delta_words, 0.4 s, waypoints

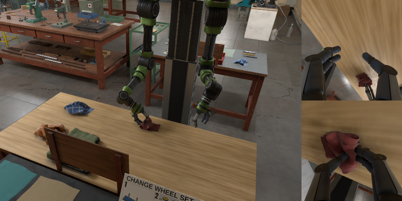R -20 1006 1317, 38 92 -9, -89 39 22, 15, tips 0 -18 146, 12 14 148, -12 14 147. L 327 859 1132, 0 100 0, -78 0 -62, 52, tips 0 35 145, 12 -34 146, -12 -35 146. Base. Camera 1832, 2 53 85, 100 -3 0

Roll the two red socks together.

R right 3 down 3 tipaway 0 close 15t500499500i500491499m500492499 L right 0 close 1t500500500i500500500m500500500 B500500500
